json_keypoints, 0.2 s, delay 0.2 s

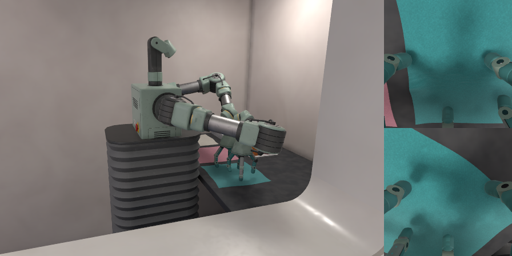R 363 -207 915, 0 0 -100, -100 2 0, 102, tips 0 -59 146, 51 30 147, -51 29 147. L 367 -76 908, 0 0 -100, 47 -88 0, 102, tips 0 59 146, 51 -30 147, -51 -30 147. Base. Camera -227 -1183 1396, 33 91 -24, 94 -34 1
{"right": {"points": [362.9, -207.1, 1034.6, 424.3, -208.0, 914.7, 301.9, -205.9, 914.5], "thumb": [0.0, -59.3, 146.5], "index": [51.3, 29.6, 146.8], "middle": [-51.3, 29.4, 146.9]}, "left": {"points": [366.4, -76.0, 1028.2, 395.5, -130.0, 908.3, 338.3, -22.2, 908.0], "thumb": [0.0, 59.0, 146.3], "index": [50.8, -29.8, 146.8], "middle": [-51.1, -29.8, 146.7]}, "base": [0.0, 0.0, 0.000]}

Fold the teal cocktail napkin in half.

{"right": {"points": [363.5, -203.0, 1023.1, 425.0, -204.5, 903.3, 302.5, -201.2, 903.0], "thumb": [0.0, -59.2, 146.8], "index": [51.4, 29.5, 146.7], "middle": [-51.1, 29.5, 147.0]}, "left": {"points": [366.3, -78.1, 1023.8, 395.5, -132.1, 904.0, 338.4, -24.5, 903.5], "thumb": [0.0, 59.1, 146.3], "index": [51.2, -30.0, 146.4], "middle": [-51.4, -30.4, 146.5]}}
